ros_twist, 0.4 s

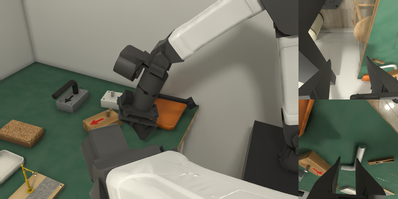R 437 -257 63, 33 14 -93, -53 84 -7, 33. L 285 49 111, -5 -51 -86, 99 5 -9, 75. Camera 207 265 557, 32 -77 -56, -91 -40 4

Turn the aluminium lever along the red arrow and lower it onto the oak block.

right_twist: {linear: {x: 0.039, y: 0.097, z: -0.011}, angular: {x: -0.05, y: -0.01, z: 0.08}}
right_gripper: {position: 0.033}
left_twist: {linear: {x: 0.000, y: 0.000, z: 0.000}, angular: {x: 0.00, y: 0.00, z: 0.00}}
left_gripper: {position: 0.075}
